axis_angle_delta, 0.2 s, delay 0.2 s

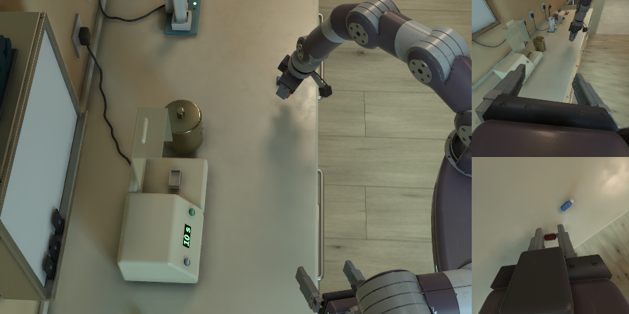R 450 -549 58, 27 -16 -95, -51 -86 0, 30. L 364 63 296, 41 -85 -33, -90 -30 -32, 94. Camera 456 665 1721, 6 -51 -86, -100 -6 -3

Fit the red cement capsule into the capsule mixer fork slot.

right position: 5.3 7.5 2.7; rotation: 0.16 0.18 0.97 8.8; gripper: 2.0
left position: 0.1 0.1 0.0; rotation: -0.83 -0.55 0.06 0.1
